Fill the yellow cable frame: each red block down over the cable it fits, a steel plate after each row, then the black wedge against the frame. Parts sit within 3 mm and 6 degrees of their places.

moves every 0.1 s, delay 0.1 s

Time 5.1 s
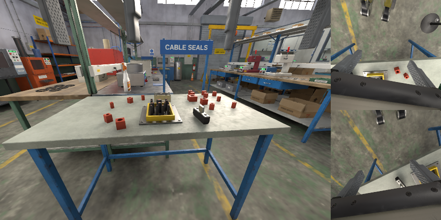C523 R543494308500600500402500520110e566470247 L474493300500600500402500520110e420473267 E511523

hold
R500498500 L500498500
R500494500e500494500 L500494500e500494500
R500488500e500487500 L500488500e499487500
R500483500e501481499 L500483500e499482500
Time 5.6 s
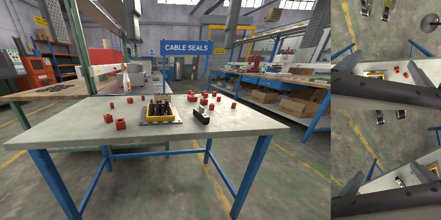C523 R543494308500600500402500520110e566471247 L474493300500600500402500520110e420474267 E511523

R500478500e500480500 L500478500e501479500
R500473500e498480502 L500474500e503478499
R500476500e498480502 L500476500e502479500
R500480500e500480500 L500480500e500480501
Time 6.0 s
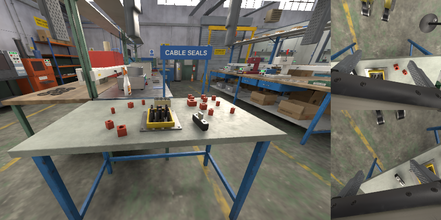C523 R543493308500600500402500520110e565471247 L474491300500600500402500520110e421474267 E511523

R500481500e500480500 L500481500e499480500
R500480500e500480500 L500480500e500480499
R500479500e500480500 L500479500e501479498
R500481500e500480500 L500480500e499480501
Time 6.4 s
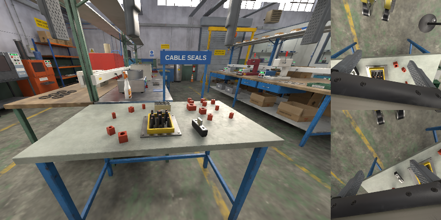C523 R543493308500600500402500520110e565471248 L474491300500600500402500520110e421473267 E511523

R500481500e500480500 L500481500e499481502
R500480500e500480500 L500481500e500480500
R500480500e500480500 L500480500e500480500
R500480500e500480500 L500479500e500480500
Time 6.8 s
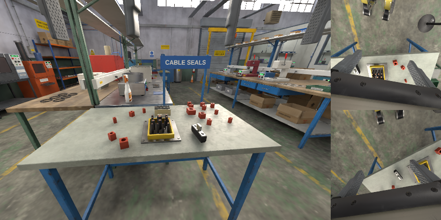C523 R543493308500600500402500520110e565470247 L474491300500600500402500520110e421472267 E511523

R500480500e500480500 L500480500e500480500
R500480500e500480500 L500480500e500480500
R500481500e500480500 L500481500e499480501
R500482500e501480499 L500482500e499481501
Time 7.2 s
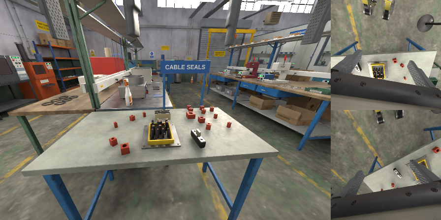C523 R543493308500600500402500520110e565471247 L474491300500600500402500520110e421473267 E511523

R500486500e503480497 L500486500e497482500
R500492500e502486498 L500492500e497487500
hold
hold
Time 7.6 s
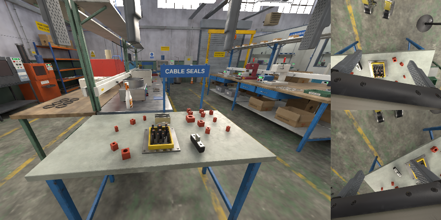C523 R543495308500600500402500520110e566470247 L474493300500600500402500520110e420473267 E511523

hold
B506500498
B517500495
B531500490
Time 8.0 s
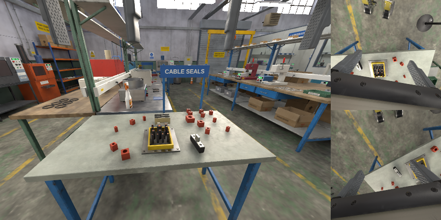C522 R543494308500600500402500520110e566470248 L474493300500600500402500520110e420473268 E511523

B543499486
B552499483
B558499482
B560499481
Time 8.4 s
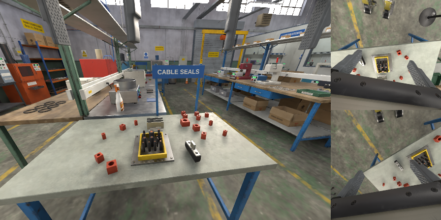C523 R543495308500600500402500520110e565470244 L474493300500600500402500520110e419473263 E511523

B558499481
B553499483
B545499486
B534500489
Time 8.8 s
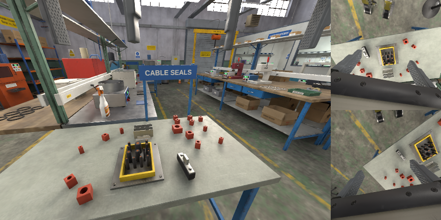C523 R543495308500600500402500520110e566470246 L474493300500600500402500520110e420473267 E511523

B520500493
B508500499
B508500509
B520501524
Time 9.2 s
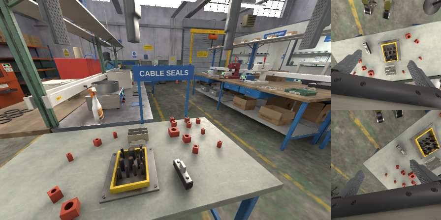C523 R543495308500600500402500520110e566470246 L474493300500600500402500520110e420473267 E511523

B535501539
B547502552
R499501503 B555503561
B560503566
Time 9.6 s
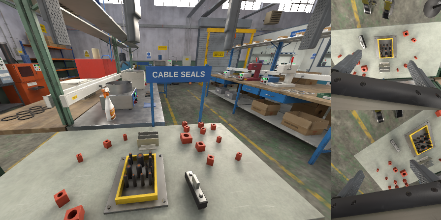C523 R543495308500600500402500520110e566470242 L474493300500600500402500520110e420473266 E511523

L498500500 B561503568
B558504565
R500500500 B551504558
B542502548
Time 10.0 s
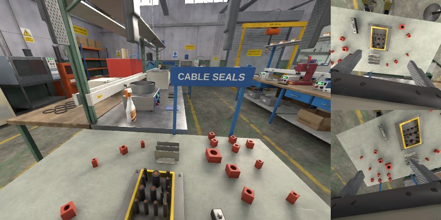C523 R543495308500600500402500520110e566470246 L473493300500600500402500520110e419473266 E511523

B530501535
B516500519
R501499497 L501499498
L501499497
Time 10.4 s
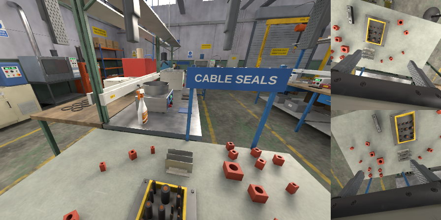C523 R543495308500600499402500520110e566470247 L474493300500600500402500520110e420473267 E511523

hold
hold
hold
hold
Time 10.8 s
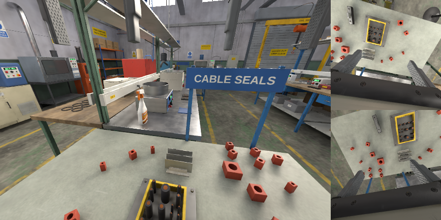C523 R543495308500600500402500520110e566470247 L474493300500600500402500520110e420473267 E511523

hold
E497507
E487529
E474559
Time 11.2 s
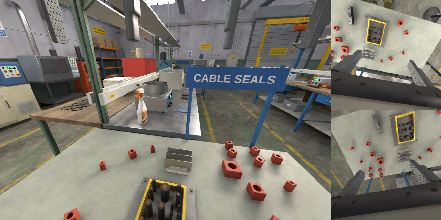C525 R542494309500600500402500518110e566469248 L473492300500600500402500518110e419472266 E510525

E463583
E461588
E469571
hold
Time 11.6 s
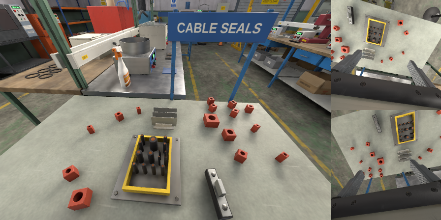C543 R530487317500600500400500505110e562462259 L463486298500600500400500504110e415466257 E503543

hold
hold
hold
hold
hold
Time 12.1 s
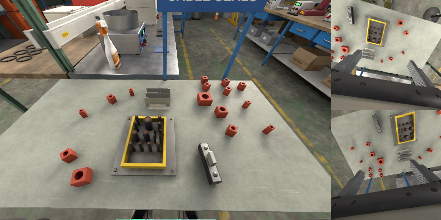C548 R526485319500600500400500500110e561461263 L460484298500600500400500500110e414464255 E500549

hold
R505508506498510500460e506504508 L508508505497494500473
R512518514496520500460e513509516 L517518511495489500500e508503519
R520529524495525501460e521515523 L527529520493486500500
R523536529495527502500e525520527 L533536524493484499500
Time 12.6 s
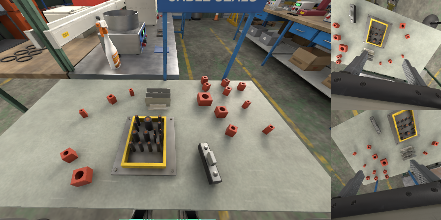C548 R530491323500600496402500520110e564462267 L465489301501600495401500489083e416464258 E500549

R525538530496528502500e526524528 L536538525493483498500
R525538530496528502500e523524524 L536538524493483497500
R525538531496528503460 L536539525493484497500
R525538531496528504481e518523519 L536539525493484497500
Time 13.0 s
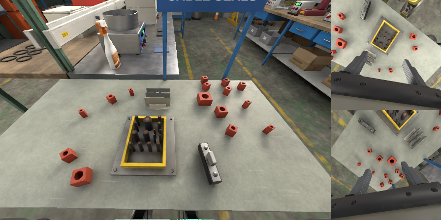C548 R542510338492599490423500563069e576474281 L483508313507598483408500462083e428467273 E500549

R525538530497528504500e520527519 L536538524494483496500
R525539530497528504500e518528517 L536538524494483496500
R524538530498528504500e516528516 L536538524494484495500
R524538531498528505500e514528514 L536539525495484495500
